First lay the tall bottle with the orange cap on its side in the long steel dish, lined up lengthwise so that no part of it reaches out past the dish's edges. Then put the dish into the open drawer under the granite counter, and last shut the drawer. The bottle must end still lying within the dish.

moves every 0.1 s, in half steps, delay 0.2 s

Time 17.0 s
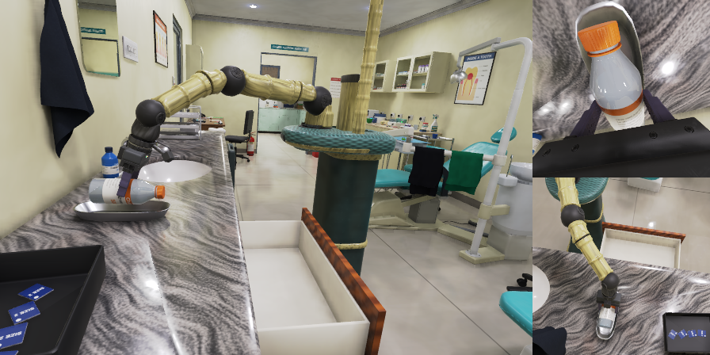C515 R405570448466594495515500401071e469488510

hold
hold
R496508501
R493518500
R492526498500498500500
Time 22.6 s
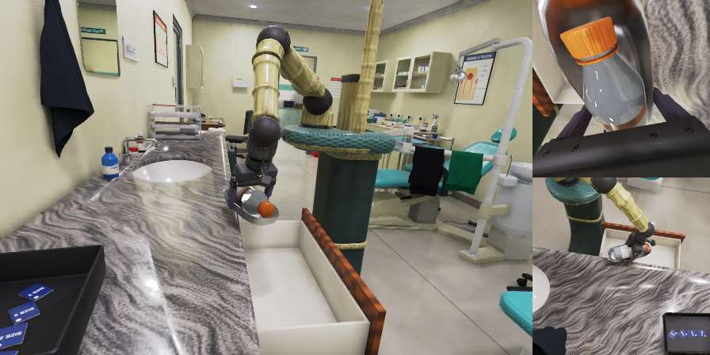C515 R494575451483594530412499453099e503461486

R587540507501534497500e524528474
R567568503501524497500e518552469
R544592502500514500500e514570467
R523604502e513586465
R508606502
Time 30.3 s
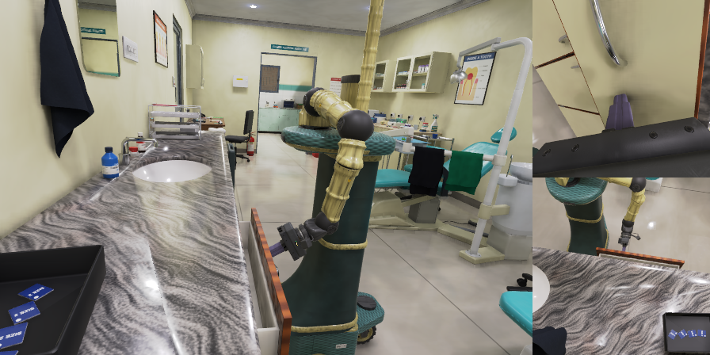C515 R501623461414548485453412492000e564517466

R434504491
R450504493
R463502496
R477502498
R483500499
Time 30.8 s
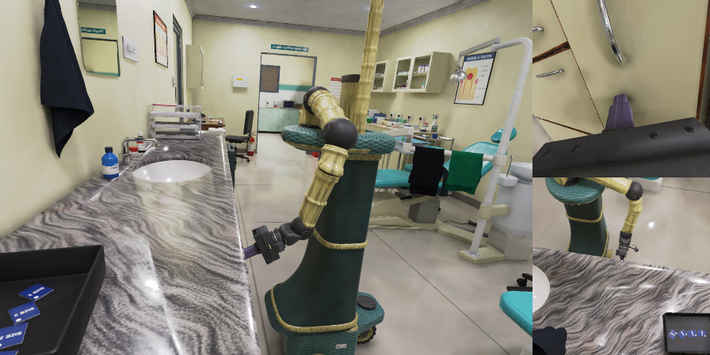C515 R481623457411543484458410492000e555523467

R484500498
R488500501
R497500502
R513502506
R529502507
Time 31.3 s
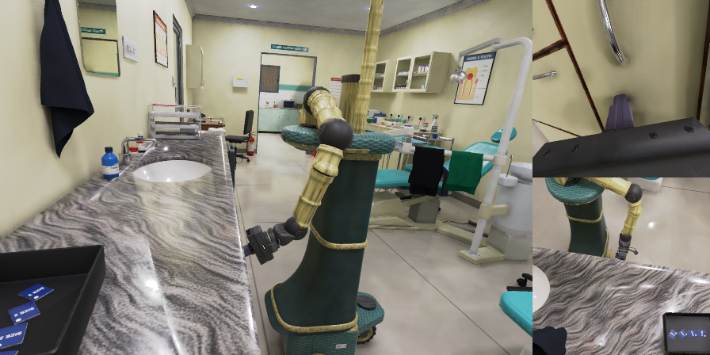C515 R478623457411543484457410492000e552523467

R527498504
R511498502
hold
hold
R533486507500500500540
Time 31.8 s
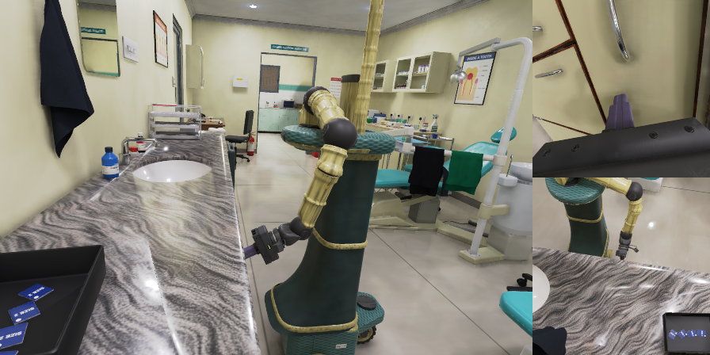C515 R482624458411543484457410492000e555523467

R565472512500500500540
R577466514500500500540
R569472514501500502540
R555476511499500503540
R544482509500500500539
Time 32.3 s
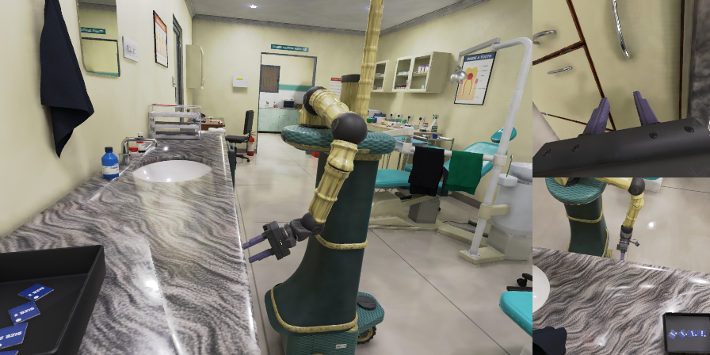C515 R493619460411544484457410492050e562517466

R525490505
hold
R500500500
hold
hold
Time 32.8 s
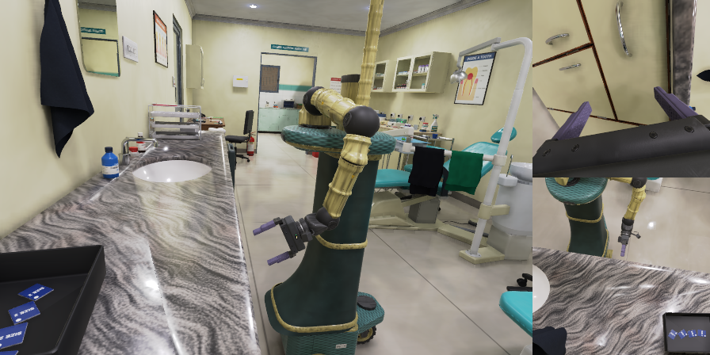C515 R502615461411543484458410492110e569513466

hold
hold
hold
hold
hold
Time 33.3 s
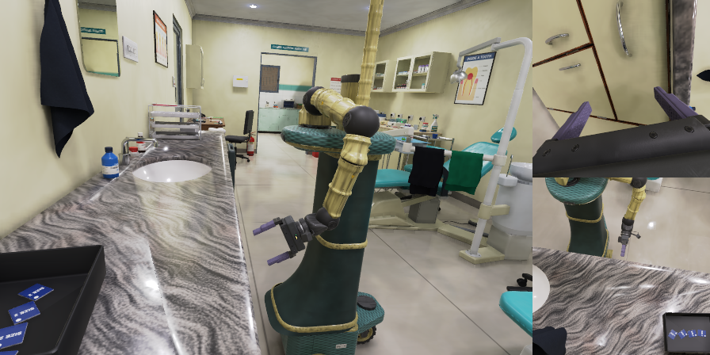C515 R502615461411543484458410492110e569513466

hold
hold
hold
hold
hold
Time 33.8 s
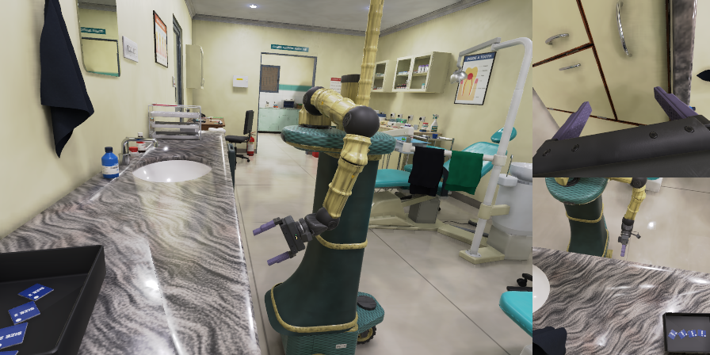C515 R502615461411543484458410492110e569513466

done
